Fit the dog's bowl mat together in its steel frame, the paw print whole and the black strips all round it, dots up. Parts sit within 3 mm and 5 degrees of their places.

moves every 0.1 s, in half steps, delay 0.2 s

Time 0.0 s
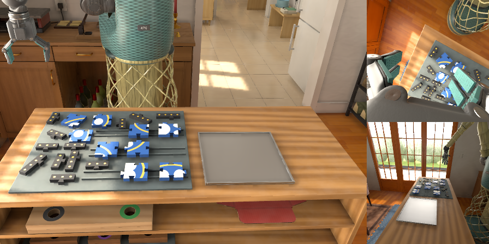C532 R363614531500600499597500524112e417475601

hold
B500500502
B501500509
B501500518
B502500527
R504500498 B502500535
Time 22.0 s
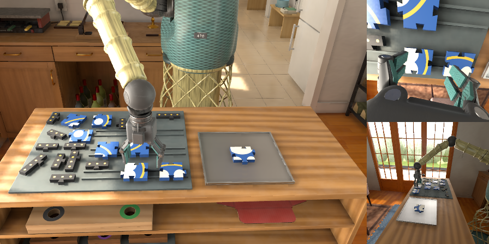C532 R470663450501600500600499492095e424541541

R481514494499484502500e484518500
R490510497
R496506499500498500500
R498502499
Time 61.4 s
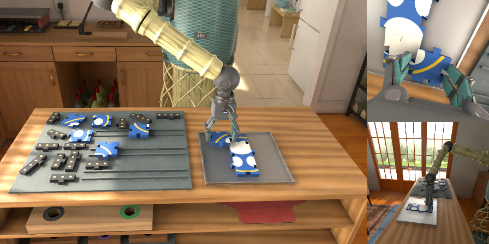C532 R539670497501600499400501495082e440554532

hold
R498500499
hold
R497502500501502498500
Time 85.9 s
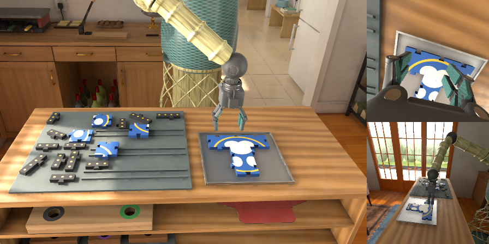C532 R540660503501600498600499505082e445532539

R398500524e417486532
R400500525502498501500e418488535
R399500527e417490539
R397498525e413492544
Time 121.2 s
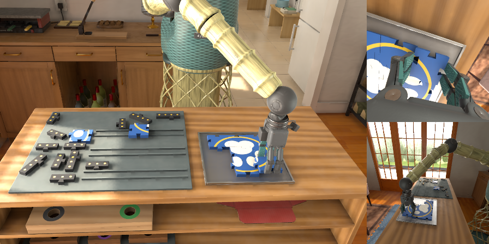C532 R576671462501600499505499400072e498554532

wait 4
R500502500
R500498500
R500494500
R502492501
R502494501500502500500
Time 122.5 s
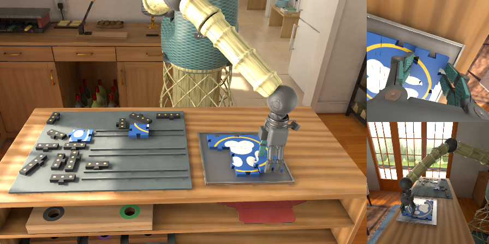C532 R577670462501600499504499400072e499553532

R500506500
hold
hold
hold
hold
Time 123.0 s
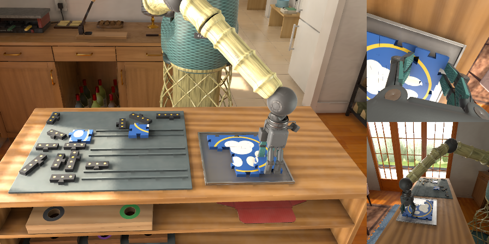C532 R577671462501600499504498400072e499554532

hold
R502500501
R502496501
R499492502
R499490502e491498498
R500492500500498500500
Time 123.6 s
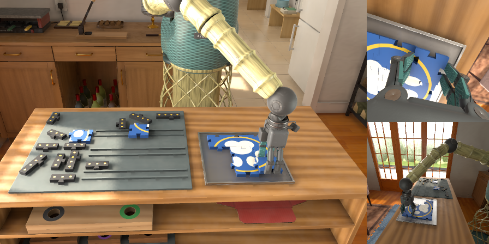C532 R577671462501600498504498400072e499553532

R500500500
R500504500
R502506501
R500506500
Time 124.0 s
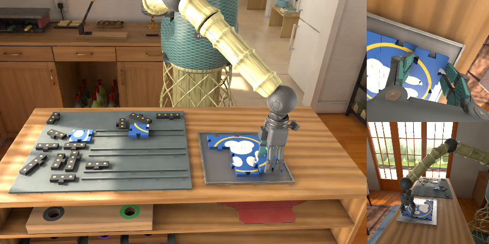C532 R577670462501600498505498400072e498554532

R500506500
hold
hold
hold
hold
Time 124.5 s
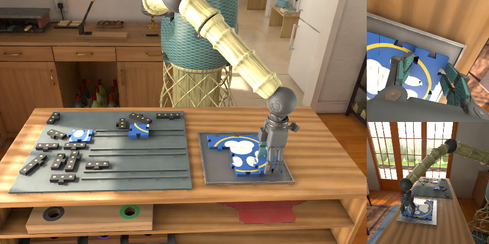C532 R577671462500600499505498400072e498554532

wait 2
R499500502500500500510
R499498502
R500498500
hold
R502498501
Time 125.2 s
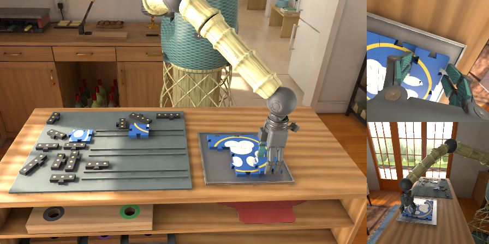C532 R576671462500600499505499400082e498554532

R500490500
R497480503
R486480514
R475488523
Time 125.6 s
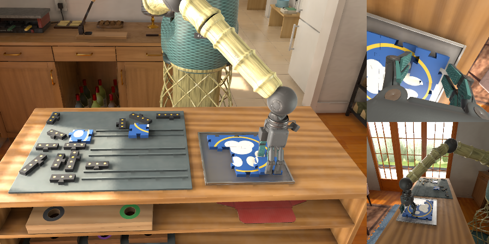C532 R577670462500600498505498400082e498552532

R480494517
hold
hold
R500500500502500501460
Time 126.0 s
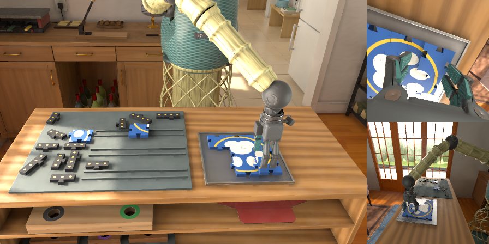C532 R573667465501600498505498400082e495547533

R499500502500500500460
R500500500500500500460
R500500500500500500464
hold
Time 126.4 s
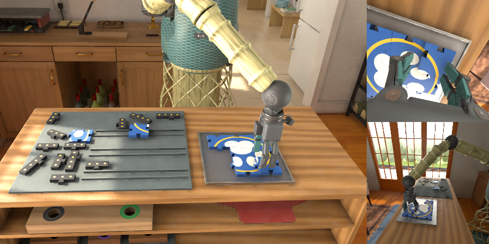C532 R573667465500600499505499400051e495548533

hold
hold
R493502505
R489506509
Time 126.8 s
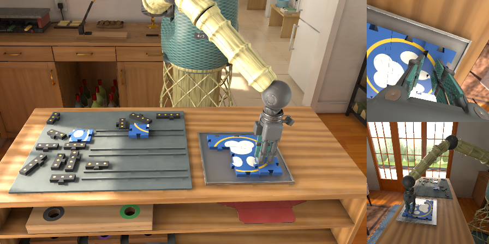C532 R573667465500600499505499400028e495548533

R492510509e488506495
R496514505e492512494
R500518500e501512496
R500520500
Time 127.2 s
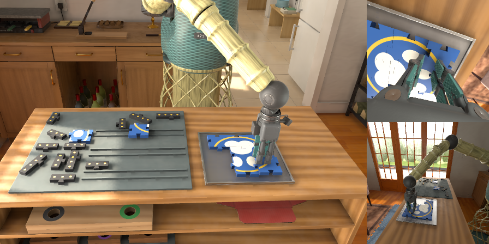C532 R571669467500600499505499400028e493548532

R498520499
R496520499502502501500
hold
hold
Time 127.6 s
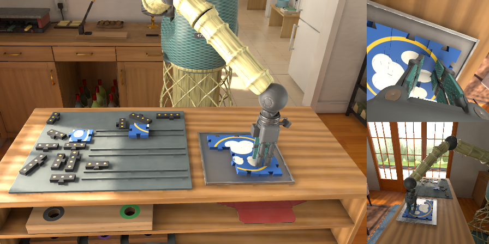C532 R572671467501600498505498400029e494549532

R496508499
R496500499503500500536
R496494499
R498488499
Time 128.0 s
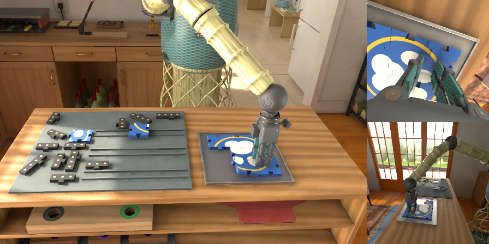C532 R572671467501600499505499400029e493549532

R503480500500498500500
R503478500499494502500
R500480500500482500500
R500482500500472500500
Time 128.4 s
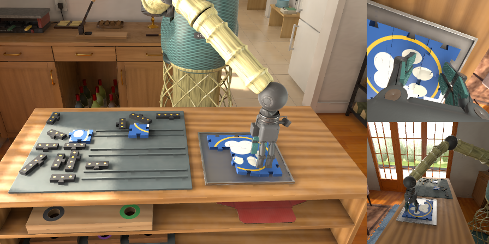C532 R571668467501600499506499400065e493547533

R498488499500466500500e483506496
R498492499502464501500e482514493
R498498499500464500500
R498498496500462500500
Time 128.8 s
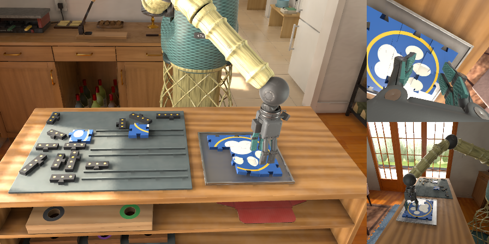C532 R571665466500600499527499404065e489548532

R498500499500462500500
R498500499500462500500
R498502499500464500500e485516493
R497500497500464500500
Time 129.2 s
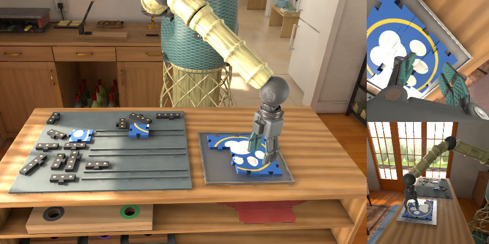C532 R571664466500600499553499416065e487549531

R497500497500462500500
R498498499500462500500
R498500499500464500500
R500500497500462500500e487516494
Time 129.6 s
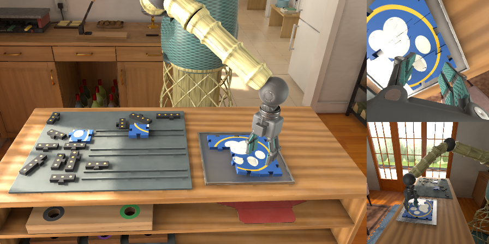C532 R570665465500600499575499434065e484552530

R500500497500462500500
R497502497500464500500
R498500499500464500500
R498498499500462500500
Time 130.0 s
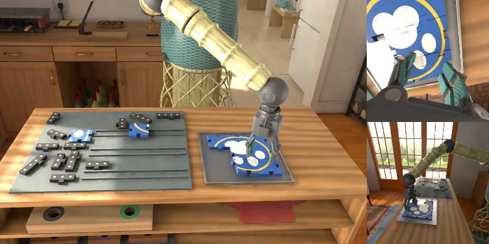C532 R570665465500600499591499458065e482555529

R497500497500462500500e488514495
R497500497500464500500
R498500499500464500500
R500498497500462500500
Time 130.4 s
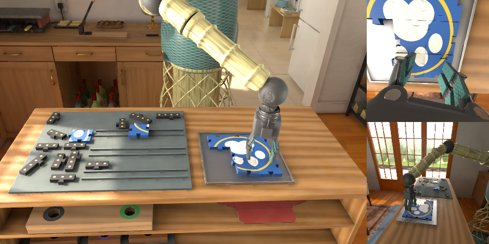C532 R569665464500600499599499486065e480557528

R498500499500462500500
R497500497500464500500e488516495
R498500496500464500500
R498500499500462500500
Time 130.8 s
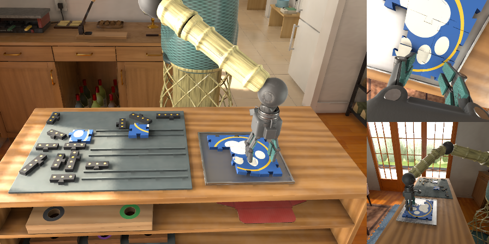C532 R569665464500600499599500515065e478559528

R498500499500462500500
R498500499500462500500
R500500497500464500500e491512498
R500498497500464500500
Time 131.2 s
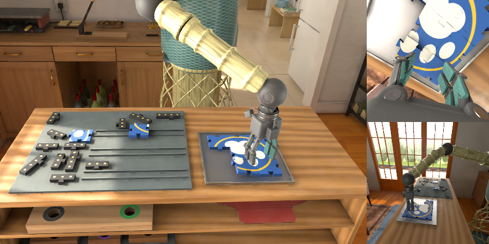C532 R568665463500600499591500542065e477561527

R497500497500462500500
R498500499500462500500
R498500499500464500500e491512498
R497500497500462500500
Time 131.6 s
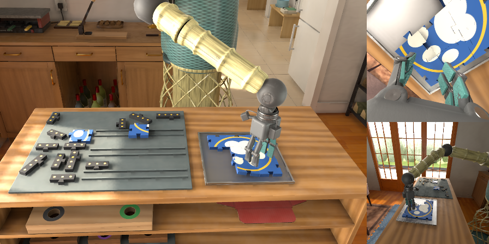C532 R568665462501600499575500566065e475563527

R497500497500462500500
R500498497500464500500
R500498497500464500500e491514498
R498500499500462500500
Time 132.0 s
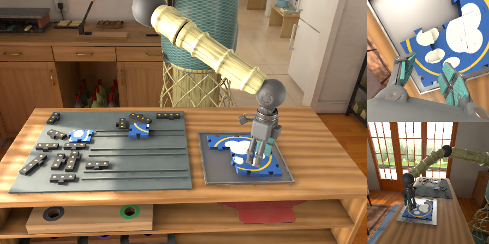C532 R567665462501600499553500585065e474565526

R496504499500462500500
R500504500500464500500
R501504498500464500500
R501508498500464500500
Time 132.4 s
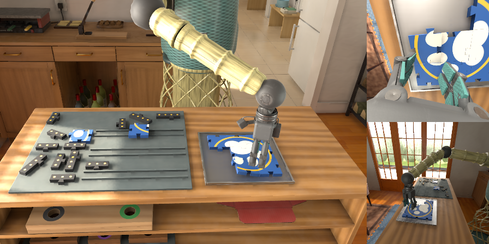C532 R567665461501600499526501596065e473567526

R498510499500468500500e494518498
R500510500500474500500
R500508500500484500500
R500504500
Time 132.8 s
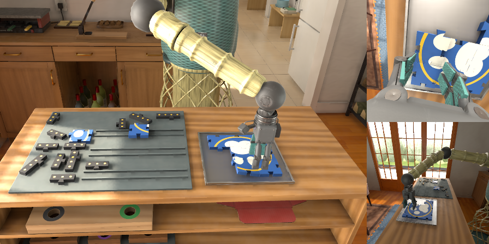C532 R567667461501600499501501600065e472571525

R500502500500498500500
R499502502
R499510502
R500516500
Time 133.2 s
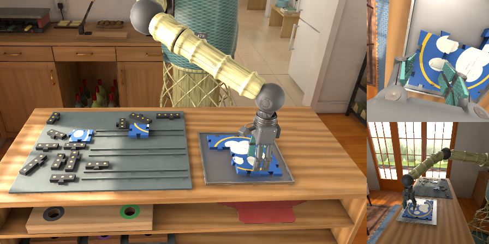C532 R567668461501600499496501600065e472571525

R503520500
R502520501
R500516500
R500516500
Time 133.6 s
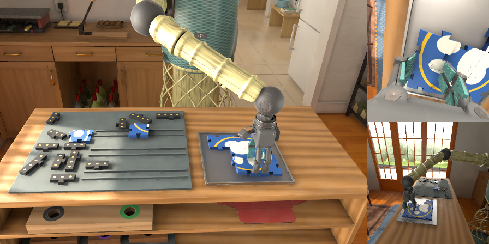C532 R567671461501600499496501600065e473573525

R500518500
R500520500
hold
R500518500498500499497
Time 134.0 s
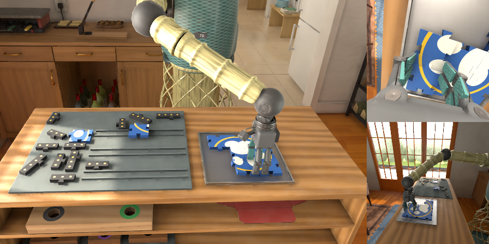C532 R567672461501600499496501600067e474573525

hold
hold
hold
hold
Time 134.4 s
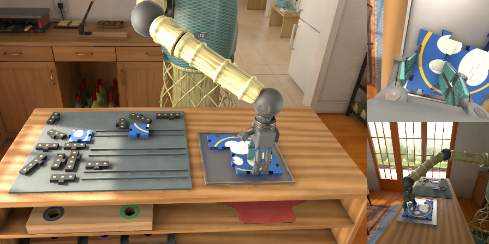C532 R567672461501600499496501600066e473573525

R500514500
R500510500
R500506500
R500500500500500500508
R500496500
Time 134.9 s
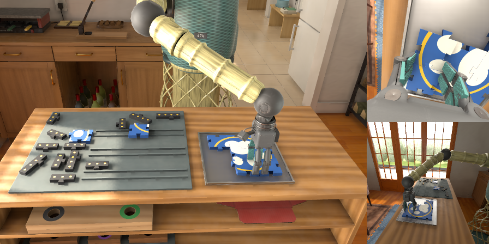C532 R567672461501600499496501600065e473573525

R500492500e496502499
R500488500
R500486500
hold
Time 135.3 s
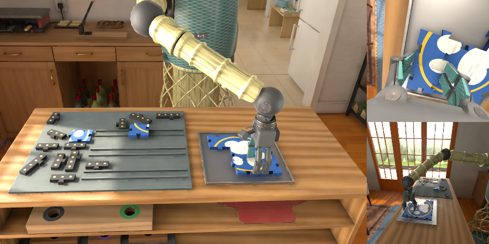C532 R566670461501600499496501600074e472573525

hold
hold
R500496500500500500492
R502494501
hold
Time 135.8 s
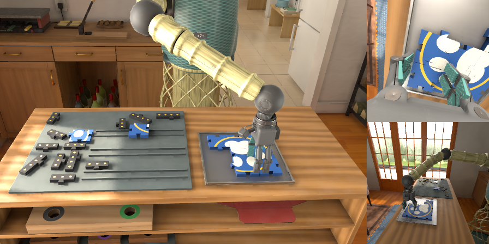C532 R566669461501600499496501600074e472572525

R499498502
hold
R500502500
R502510501
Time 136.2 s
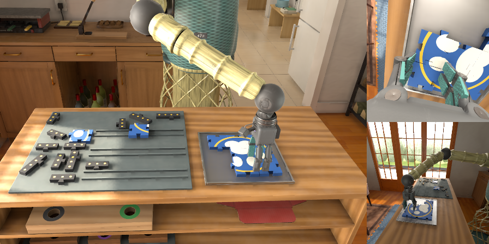C532 R566668461501600499496501600066e472571525

R502516501
R500518500
R500518500
R500514500
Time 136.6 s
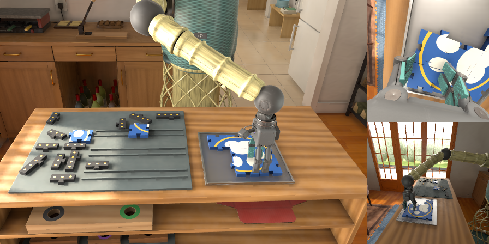C532 R567671461501600499496501600066e473573525

R500514500
R500516500499500502497
R500516500499500502508
R500516500
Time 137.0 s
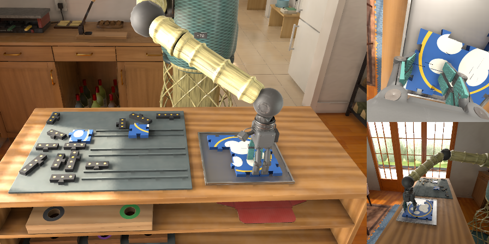C532 R567672461502600499496501600067e473573525

hold
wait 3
R500508500
R500498500499500502516
R500490500e497496500
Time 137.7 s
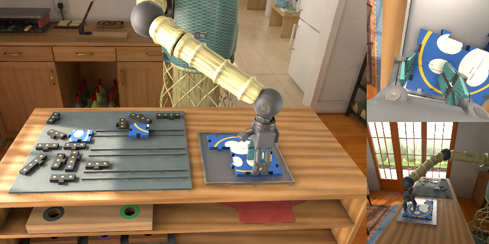C532 R567672461502600499496501600066e473573525

R500478500e494494500
R497466500
R492460504
R477462512
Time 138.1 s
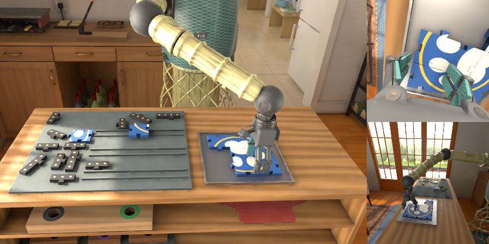C532 R566668461501600499496501600082e472571525

R458468522
R436478532500498500500e427466509
R420488542e409472512
R410494547e405472516
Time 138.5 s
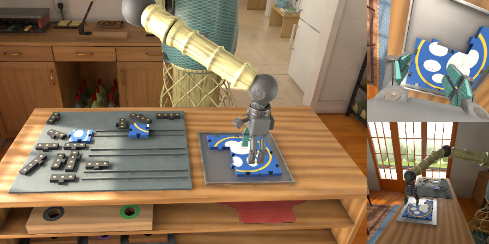C532 R557661466501600498495502600082e461563527

R406498549503498500500e405478519
R406500549e404482523
R407500547e409480527
R405500547502498501500e412480530
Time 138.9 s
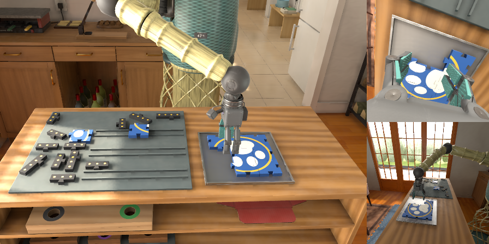C532 R538660476501600498494502600082e440557531

R407500547e411484534
R407502547e414488537
R406502549e415488541
R406500549502498501500e414490545
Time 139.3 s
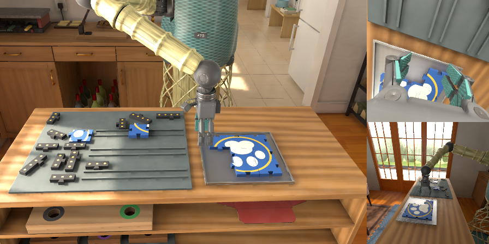C532 R517660486501600498493502600082e420553539

R406500549e415494548
R407500547502498501500e416494552
R407500547e419496555
R407500547502498501500e417498561
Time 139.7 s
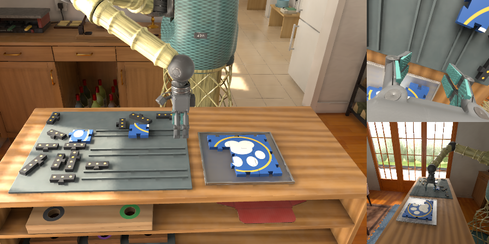C532 R496660497501600498492502600082e400551550

R407498547e419500565
R407500547502498501500e422504567
R409500546e424506571
R413502544e428508573
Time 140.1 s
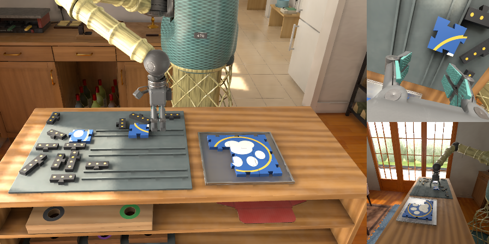C532 R476660507501600498490502599082e382552564

R420500542502498501500e438508570
R424502540e442512569
R433504535e448516564
R443510530502498501500e462516551
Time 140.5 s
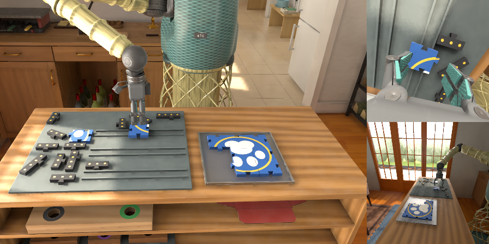C532 R457661516501600498489502599082e367554580

R454516524e465518544
R464516517
R471518515
R482514511
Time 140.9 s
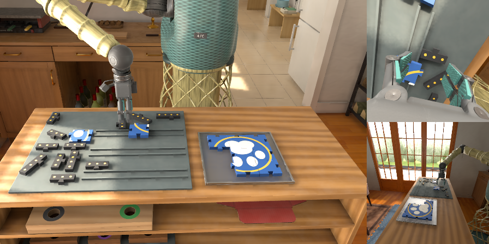C532 R446664522501600499488501599082e359558590

R489508507
R496504502
R500502500
hold
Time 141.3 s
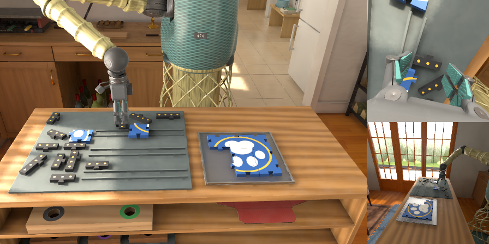C532 R443666523500600499488501599082e358559593

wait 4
R502500501
hold
hold
hold
R503506500498498499500
R503514500
R502522501
